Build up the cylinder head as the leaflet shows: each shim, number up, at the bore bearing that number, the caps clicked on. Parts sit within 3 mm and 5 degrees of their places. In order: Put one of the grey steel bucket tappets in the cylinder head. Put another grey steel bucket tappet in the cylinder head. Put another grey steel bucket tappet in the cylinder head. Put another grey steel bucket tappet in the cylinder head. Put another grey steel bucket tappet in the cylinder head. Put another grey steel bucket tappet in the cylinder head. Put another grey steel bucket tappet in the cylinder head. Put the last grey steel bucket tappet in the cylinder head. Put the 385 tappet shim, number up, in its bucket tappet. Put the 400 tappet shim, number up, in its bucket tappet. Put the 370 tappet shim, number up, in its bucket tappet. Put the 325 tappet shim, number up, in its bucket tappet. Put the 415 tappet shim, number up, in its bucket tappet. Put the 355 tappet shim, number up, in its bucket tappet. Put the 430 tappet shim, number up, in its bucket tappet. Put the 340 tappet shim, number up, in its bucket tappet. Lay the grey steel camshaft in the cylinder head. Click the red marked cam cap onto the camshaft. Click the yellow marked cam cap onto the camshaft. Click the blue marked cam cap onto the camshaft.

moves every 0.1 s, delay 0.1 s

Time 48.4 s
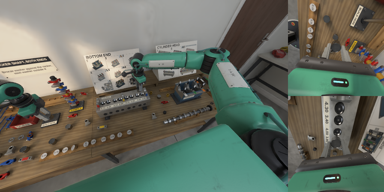C549 R492624372500600500452500588034e581557347 L362623315500600500455500590034e339559225

R507499505501512500500
R504499503501507500500
R502499501500503500500
hold
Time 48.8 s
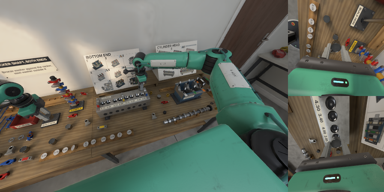C549 R495624374500600500469500595034e583557346 L362623315500600500455500590034e339559225

hold
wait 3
R501499498
hold
R501499499
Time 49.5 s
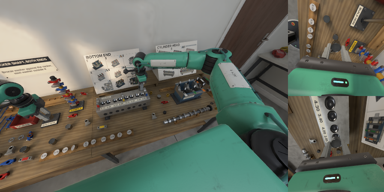C549 R495624374500600500470500595034e583557346 L362623315500600500455500590034e339559225

hold
hold
R505507500500502501500
R508516500
R507524500
